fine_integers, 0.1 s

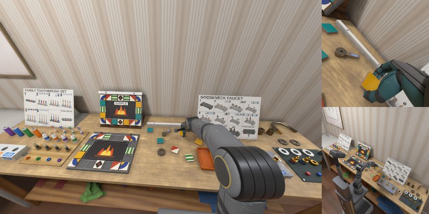R 536 50 74, 2 0 -100, 100 2 2, 39, tips 13 15 104, 18 66 105, 4 66 105. Base. Camera 28 165 615, 83 6 -55, 7 -100 0
53630,4973,7364,21854,22359,162,3889,1268,1454,10433,1806,6562,10507,382,6644,10506,0,0,0

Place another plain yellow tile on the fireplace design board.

50561,8544,8141,19441,24575,273,2398,1379,3185,10078,1757,5338,10314,307,6001,10324,0,-14,0
